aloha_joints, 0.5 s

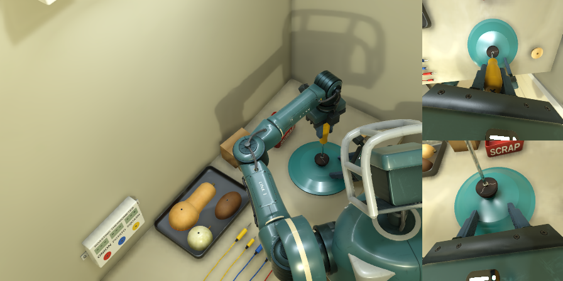R joints 15 31 -35 113 -141 56 -5, 465 -69 37, 51 56 -66, 73 -68 -1, 64. L joints 90 5 -82 71 -92 97 -97, 499 -28 199, 0 0 -100, 29 -96 0, 27. Torso joints 453. Base. Camera -491 410 1552, 62 -6 -78, -23 -97 -11
[1.570, 0.085, -1.439, 1.238, -1.612, 1.696, -1.698, 0.24, 0.268, 0.537, -0.619, 1.979, -2.459, 0.985, -0.079, 0.59, 0.453, 0.000, 0.000, 0.000]

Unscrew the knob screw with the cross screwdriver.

[1.560, 0.070, -1.418, 1.212, -1.630, 1.711, -0.654, 0.00, 0.275, 0.533, -0.623, 1.973, -2.458, 1.001, -0.076, 0.59, 0.449, 0.000, 0.000, 0.000]
